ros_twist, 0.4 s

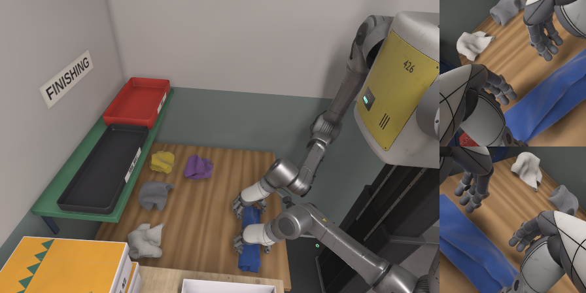R 385 15 60, -12 -1 -99, 98 16 -12, 69, tips 12 8 134, 25 94 135, 7 93 135, -11 94 131. L 376 145 60, -12 2 -99, -98 17 12, 70, tips 12 -8 134, 25 -94 136, 7 -94 136, -11 -94 131. Base. Camera 495 572 885, 3 -75 -66, -100 -8 4

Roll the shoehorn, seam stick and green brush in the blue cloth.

right_twist: {linear: {x: -0.022, y: 0.002, z: -0.036}, angular: {x: -0.02, y: 0.04, z: 0.01}}
right_gripper: {position: 0.069}
right_thumb: {thumb_x: 0.000, thumb_y: 0.000, thumb_z: 0.000}
right_index: {index_x: 0.000, index_y: 0.000, index_z: 0.000}
right_middle: {middle_x: 0.000, middle_y: 0.000, middle_z: 0.000}
right_ring: {ring_x: 0.000, ring_y: 0.000, ring_z: 0.000}
left_twist: {linear: {x: -0.022, y: -0.001, z: -0.030}, angular: {x: 0.01, y: 0.02, z: 0.00}}
left_gripper: {position: 0.069}
left_thumb: {thumb_x: 0.000, thumb_y: 0.000, thumb_z: 0.000}
left_index: {index_x: 0.000, index_y: 0.000, index_z: 0.000}
left_middle: {middle_x: 0.000, middle_y: 0.000, middle_z: 0.000}
left_ring: {ring_x: 0.000, ring_y: 0.000, ring_z: 0.000}
cmd_vel: {linear: {x: 0.000, y: 0.000}, angular: {z: 0.000}}
